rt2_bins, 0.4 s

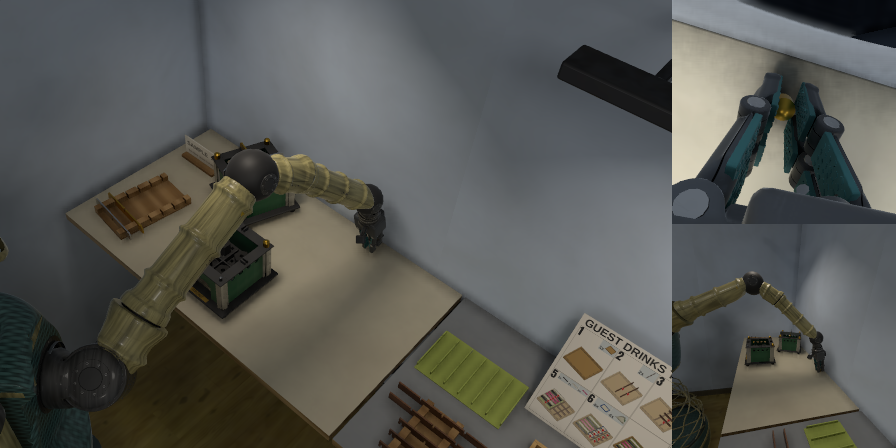R 719 -851 807, 19 -17 -97, -66 -75 0, 15. Base. Camera -675 -595 2332, 69 -7 -72, -2 -100 8

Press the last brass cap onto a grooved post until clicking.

0 117 147 164 128 128 149 254 128 128 128
